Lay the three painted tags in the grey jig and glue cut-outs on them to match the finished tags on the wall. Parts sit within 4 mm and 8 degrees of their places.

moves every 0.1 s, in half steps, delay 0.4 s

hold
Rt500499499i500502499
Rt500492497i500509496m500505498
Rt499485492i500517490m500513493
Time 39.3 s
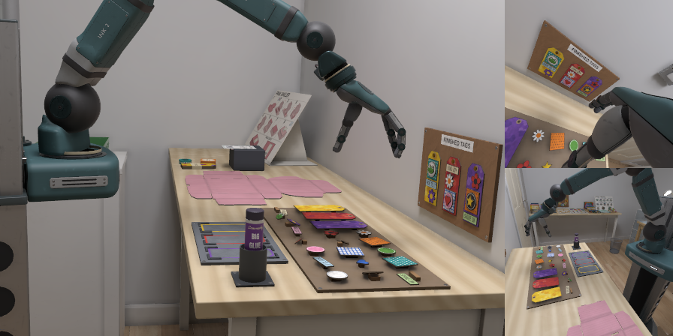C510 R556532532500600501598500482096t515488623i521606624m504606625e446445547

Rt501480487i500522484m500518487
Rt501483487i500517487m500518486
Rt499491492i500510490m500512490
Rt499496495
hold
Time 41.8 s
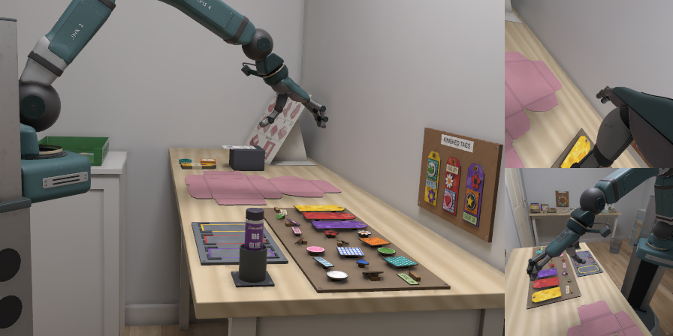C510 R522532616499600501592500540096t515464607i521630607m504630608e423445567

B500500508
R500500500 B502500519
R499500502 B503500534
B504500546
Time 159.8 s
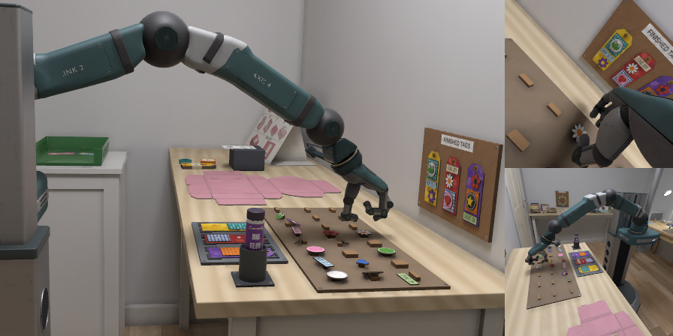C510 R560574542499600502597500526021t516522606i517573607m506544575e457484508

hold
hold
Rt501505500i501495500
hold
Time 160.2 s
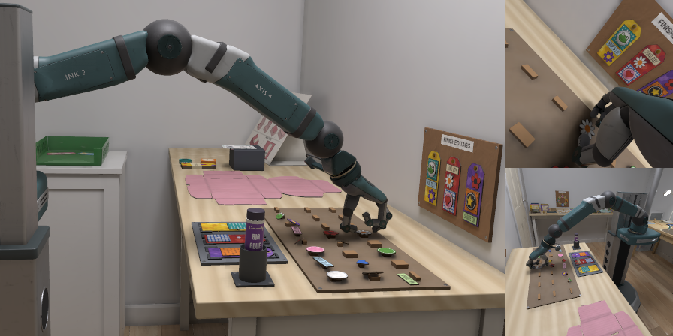C510 R560580542499600502597500526021t516522606i517573607m506544575e458487508

hold
Ri500495500
hold
Ri499500500
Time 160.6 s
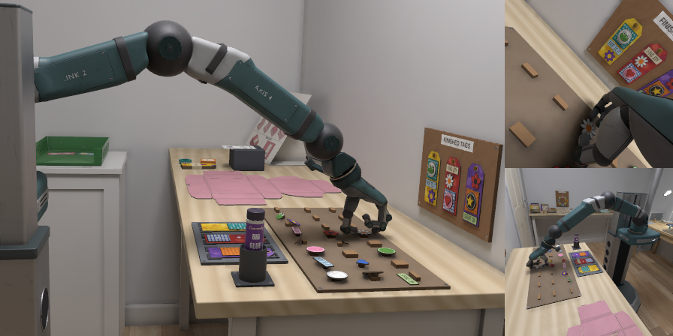C510 R560580542499600502597500526018t517524606i517570607m506544575e458487508

Rt500500499i500499499m500500499
Rt500501499m500500497
Rt500502499i501496499
Rm500500497
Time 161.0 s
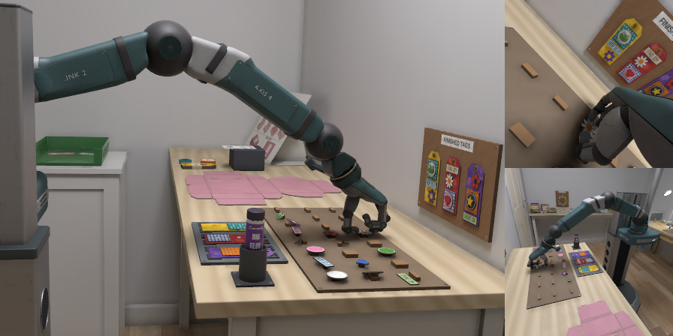C510 R560580542499600502597500526013t517526606i517566608m506544575e458487508

Rm500500497
Rm500500497
Rm500500497
Rm500500497
R500494500
R498484499
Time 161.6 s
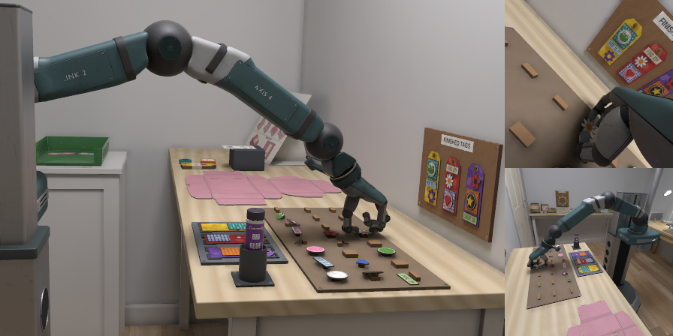C510 R560580542499600502597500526013t517527606i518566608m506544570e458487508

R492470499
R482462497
R456468492
R430484488500498500500
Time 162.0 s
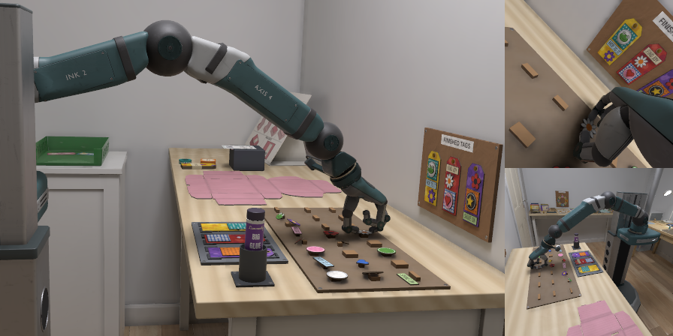C510 R560580542499600502597500526013t518527606i518566608m506544567e458487508

R413494486
R405500486500498500500
R403502485
R401504484499496502500
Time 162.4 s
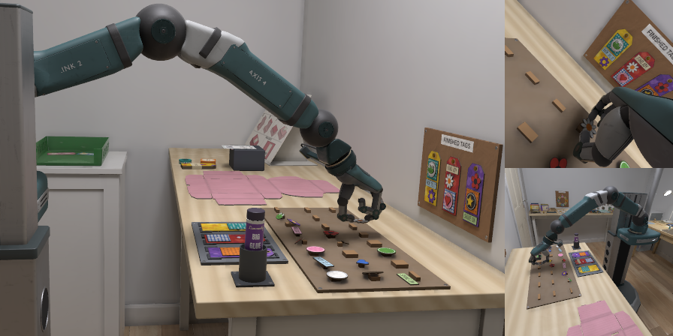C510 R555573542500600502597500526013t518527606i518566608m506544567e454478507

R401504484
R403502485499496502500
R403502485499496502500
R403504485499496502500
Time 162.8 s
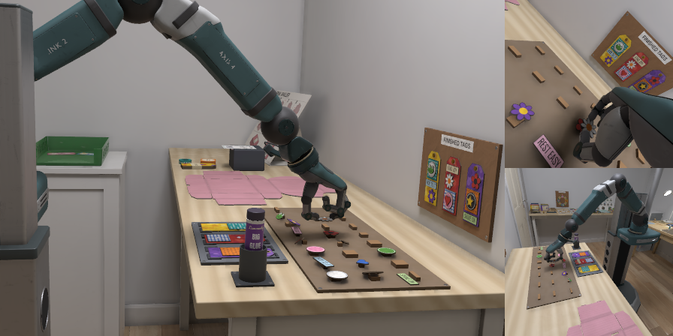C510 R535573538501600502596499528013t518527606i518566608m506544567e444463505

R407504486499496502500
R417502488
R435502491499498502500
R457500495499498502500
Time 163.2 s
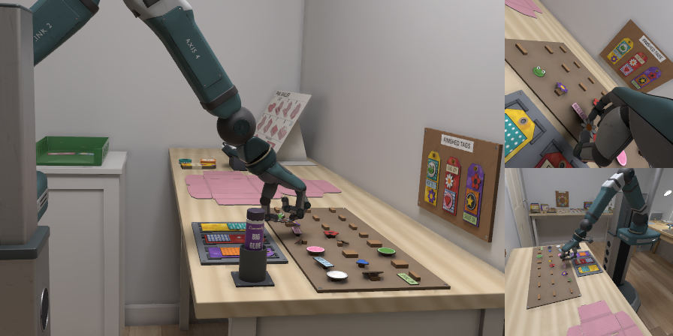C510 R514573535501600502595499530013t518527606i518566608m506544567e434453503

R477500498
hold
R500502500500500500500
hold
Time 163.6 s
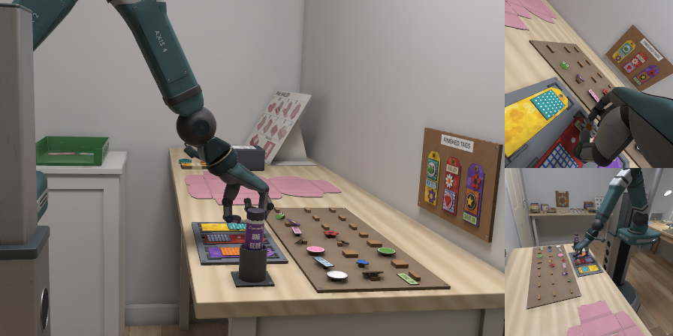C510 R496574531500600502595499532013t518527606i518566608m506544567e426447502

hold
R500514500
R500530500
R500530500
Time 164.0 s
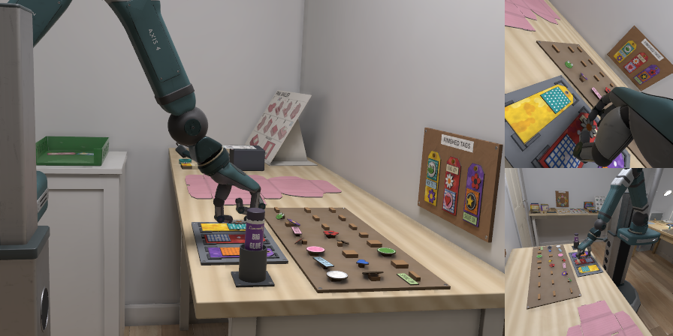C510 R493574531500600501594500533013t518527606i518566608m506544567e424446502

R500520500
R500512500
R500508500i500497499
R500504500t500501500i500499500
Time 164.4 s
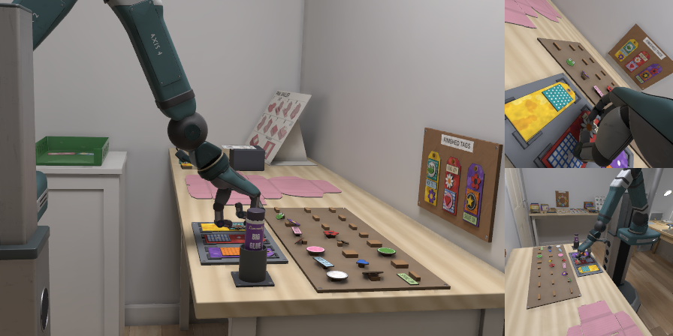C510 R493577531500600501594500533013t518527606i518566608m506544567e427447502

Rt500499500i500501500
Rt500496501i500503500
Rt500494500i500505500
Rt500496500
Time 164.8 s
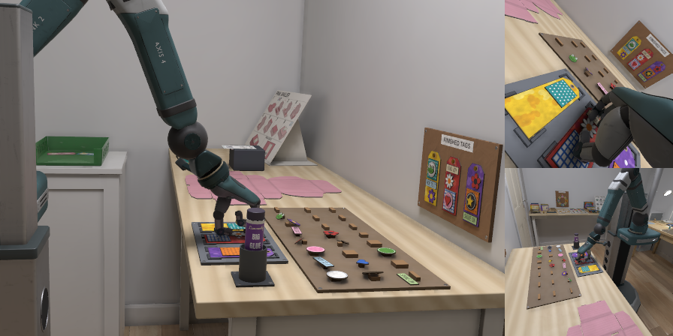C510 R493581531500600501594500533013t518527606i518566608m506544567e429449503

Ri500503500
Ri499502500
hold
hold
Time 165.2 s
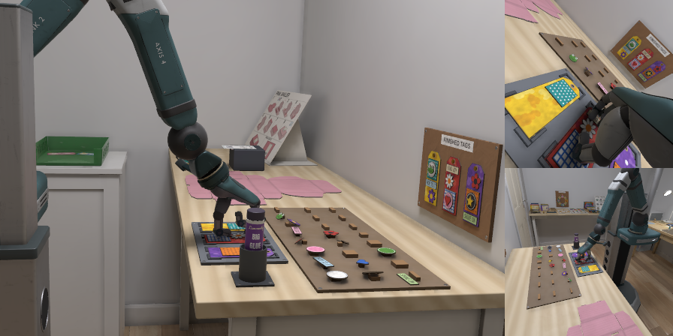C510 R493581531500600501594500533017t517523607i518568608m506544567e430449503

R500494500i500501500
R501484498t499496500i500506500m500500502
R503470497i500505500m500500505
R514462492500502500500m500500506
R535468481500506500500m500500505
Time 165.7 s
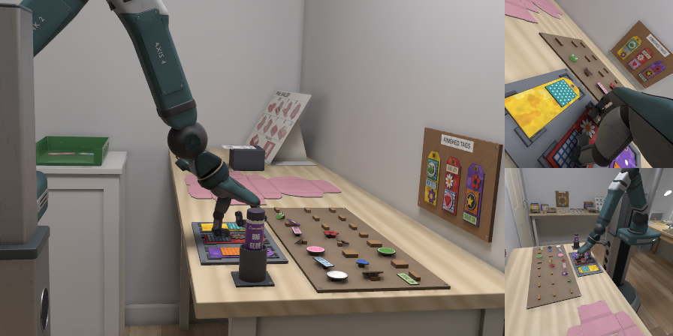C510 R493580531500600501594500533021t518522607i517572608m506544567e430449503

R557482468498510499500i499500500
R573494459498512499500
R580500453498514499500m500500501
R583502450498514499500
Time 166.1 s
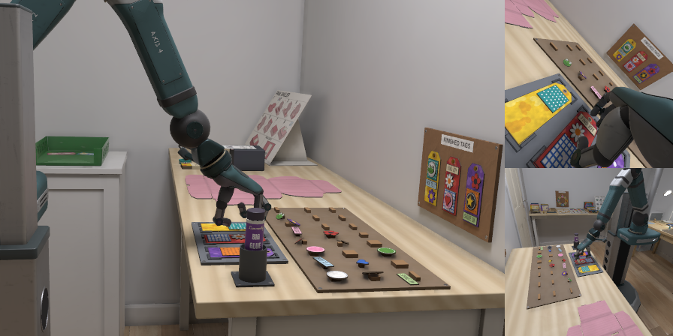C510 R495574530500600501595500532027t517518607i517577608m506543572e426447502

R583502450498512499500
R577502454498510499500
R569502458498510499500
R553500467
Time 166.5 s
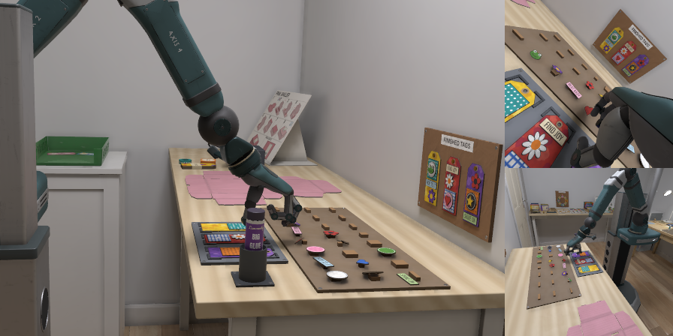C510 R511573521500600501597500523027t517518607i516577608m506543574e431449498

R537500475501506498500
R518500487
hold
R501500498
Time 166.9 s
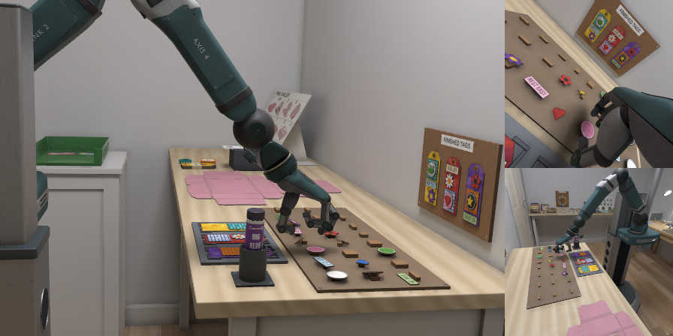C510 R527573512499600500599501515027t517518607i516577608m506543574e439455495

hold
R500502500
R498516499
R499530497
R501530498
R500522500
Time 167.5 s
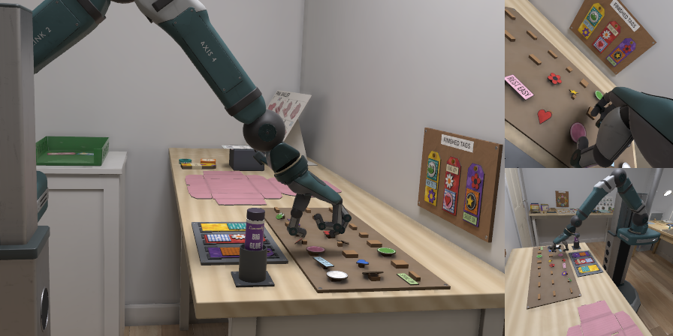C510 R531573510500600500599500513027t517518607i516577608m506543574e441458494

R500514500
R500508500
hold
hold
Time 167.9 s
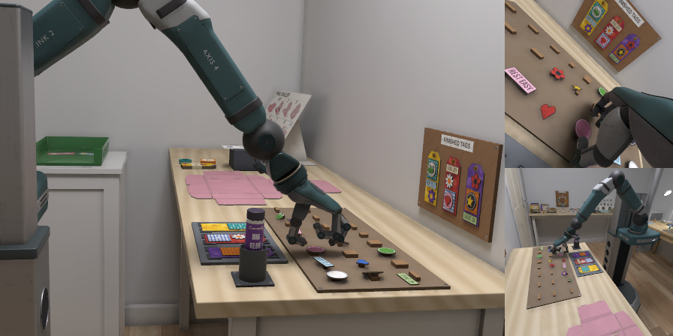C510 R531578509500600500599500513027t517518607i516577608m506543574e444460494

Rt500505500i500495500
hold
Ri500495500
Ri500495500
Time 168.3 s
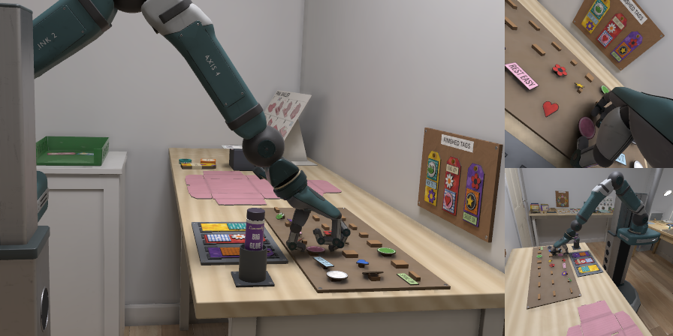C510 R531580510500600500599500513027t517518607i516577608m506543574e445461494

Rt500501500
Ri500497500
Rt500499499
Rt500501499i500497499m500500497
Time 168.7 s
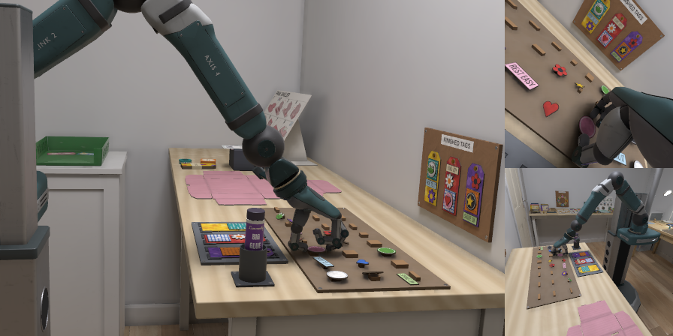C510 R531580510500600500599500513020t517522607i517571608m506543574e445461494

hold
Rt500503500i500496499m500500497
Rm500500497
Rm500500497
Rt500502499m500500497
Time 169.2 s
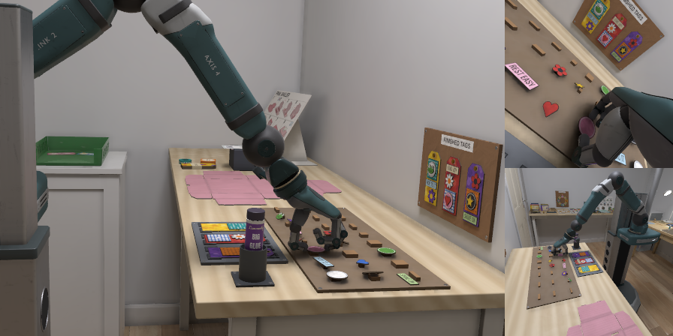C510 R531580510500600500599500513019t516522606i517568608m506544574e445461494

Rm500500497
R500496500
R498486499
R493470502500498500500
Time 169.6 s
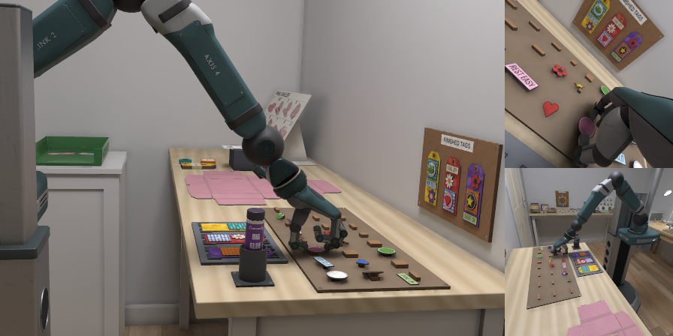C510 R531580510500600500599500513018t517523607i517568608m506544569e445461494

R480458507
R452470518500494500500
R426486527499492502500
R410498534500490500500
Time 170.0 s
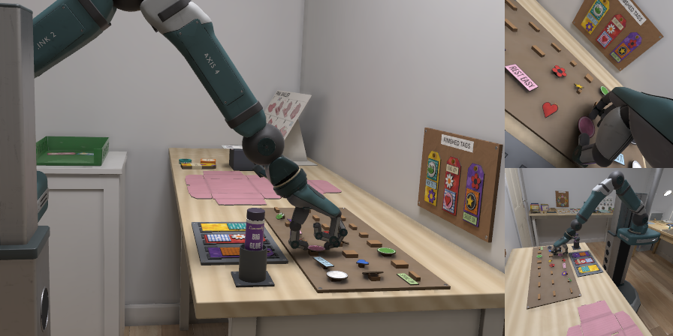C510 R531579510500600500599500513018t517523607i517569608m507544566e444460494

R403502536500488500500
R400504537499486502500
R402504538499486502500
R405504537500486500500
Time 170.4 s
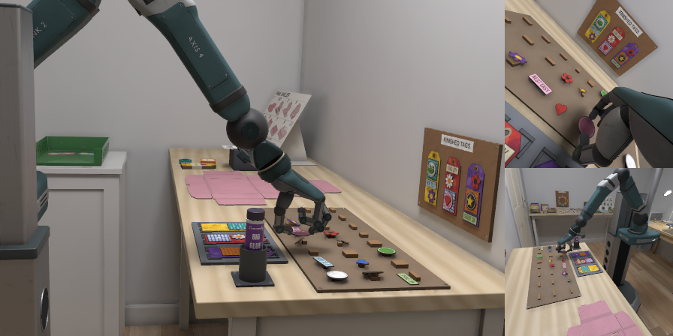C510 R521573513500600500599500517018t517523607i517569608m507544566e436453495

R412502535500486500500
R431502530499488502500
R454502521501492503500
R476502512
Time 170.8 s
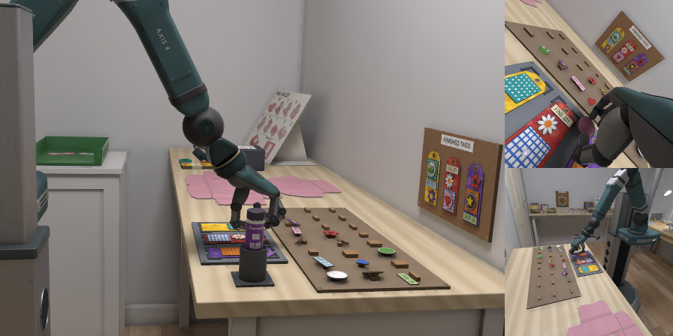C510 R500573520501600499596500527018t517523607i517569608m507544566e427446497

hold
hold
hold
R499514502
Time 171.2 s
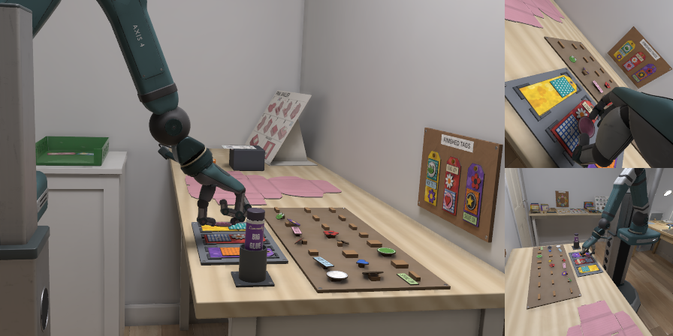C510 R485574526501600499594500535018t517523607i517569608m507544566e420443499

R499528502
R500528500
R500520500
R500514500
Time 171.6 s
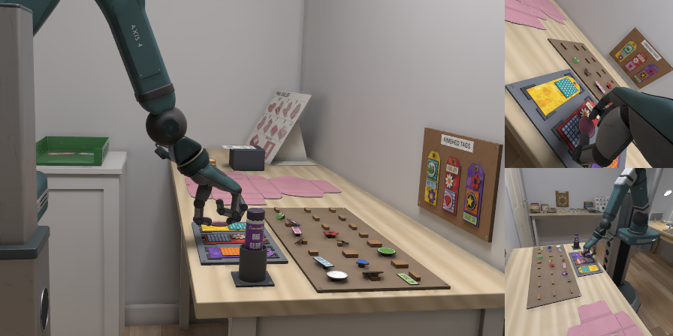C510 R484574527500600499594500535018t517523607i517569608m507544566e420443499

R502510501t500501499i501497498
Rt500501500i500499500
Rt500499500i500501500
Rt499496500i499503500
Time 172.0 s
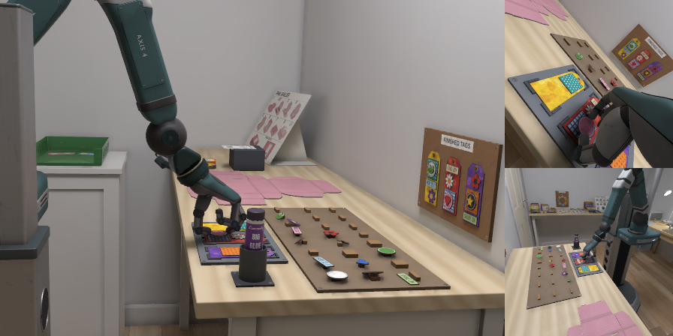C510 R483579527500600500594500535018t517523607i517569608m507544566e424446501

Rt499494500i499506500
Ri499507500m500500504
Rt500498500m500500506
Rm500500506
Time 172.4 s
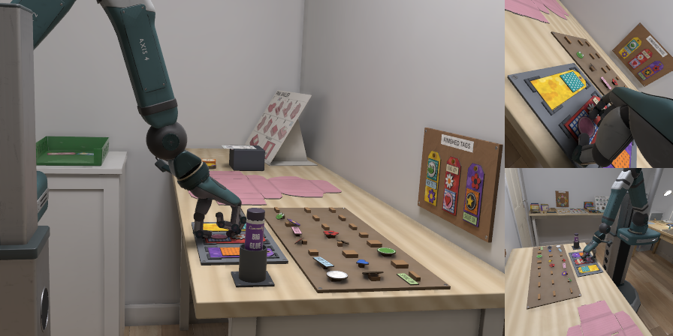C510 R484580527500600500594500535018t517523607i517569608m507544566e426446502

Ri500500499
Rm500500502
hold
hold
